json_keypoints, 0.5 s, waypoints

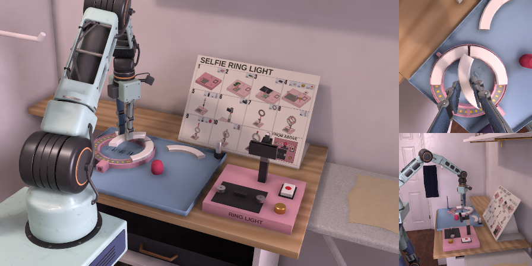R 570 197 72, 0 0 -100, -45 -90 0, 27. Base. Camera -559 -526 754, 82 34 -45, 41 -91 5
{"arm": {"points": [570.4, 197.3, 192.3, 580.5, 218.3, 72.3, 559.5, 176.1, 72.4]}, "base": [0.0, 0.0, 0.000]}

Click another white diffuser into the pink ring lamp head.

{"arm": {"points": [549.2, 283.1, 184.5, 548.6, 293.1, 64.5, 549.4, 273.2, 64.5]}, "base": [0.1, 0.0, 0.000]}
